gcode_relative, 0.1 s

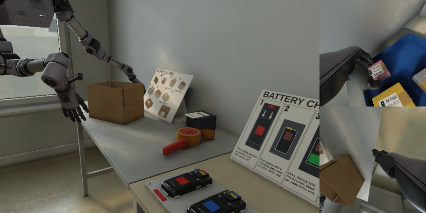R 443 -109 192, -36 92 -14, 13 -10 -99, 30, tips 56 104 74, 30 143 97, 5 154 102, -20 144 97, -44 122 85. L 328 700 32, -1 -15 -99, -75 -66 11, 44, tips 15 -14 125, 23 -73 126, 5 -73 126, -11 -40 66, -27 -37 59. Base. Camera 1167 -918 434, -36 89 -26, 93 38 1

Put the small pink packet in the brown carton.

T2 G91 G1 X0.0 Y0.0 Z0.0 A0.0 B0.0 C0.0 S28.0
T2 M100 (thumb) 0.4 -7.5 -1.0
T2 M100 (middle) 0.0 4.1 -0.9
T2 M100 (ring) 0.2 0.0 -1.3
T2 M100 (little) 0.2 -0.5 -1.0
